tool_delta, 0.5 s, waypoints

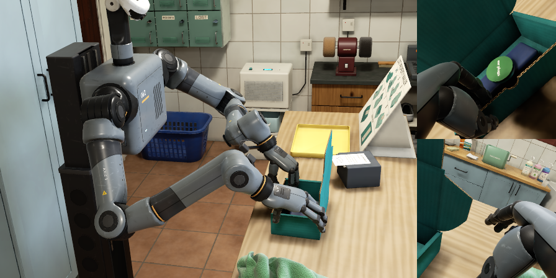R 189 726 1161, 26 93 28, 94 -17 -30, 96, tips 17 -13 122, 29 106 123, 6 107 125, -18 107 121. L 182 794 1437, -4 100 2, -91 -4 42, 8, tips 17 -34 124, 25 -59 125, 6 -57 125, -13 -55 121. Base. Camera 1688, -2 39 92, 100 5 0

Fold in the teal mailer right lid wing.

Rt500500500i500501500m500500500r500500500 L500500500500500500492t500493500i500507499m500506499r500505500 B500500500
